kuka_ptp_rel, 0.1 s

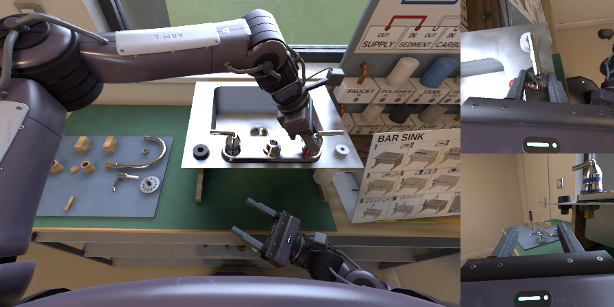R joints -32 59 -35 129 6 33 20, 288 -33 185, 46 87 19, 88 -47 0, 66. L joints 104 4 -97 82 -49 27 77, 447 -208 275, -14 -58 -80, -97 24 -1, 35. Torso joints 765. Base. Head 0 53. Camera 127 -1 647, 60 0 -80, 0 -100 0

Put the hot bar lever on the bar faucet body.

R: PTP_REL {A1 -0.04, A2 0.01, A3 -0.02, A4 0.05, A5 0.01, A6 -0.03, A7 -0.07}
L: PTP_REL {A1 0.02, A2 0.08, A3 0.04, A4 0.14, A5 -0.01, A6 -0.06, A7 0.05}
L: GRIP(48.2)
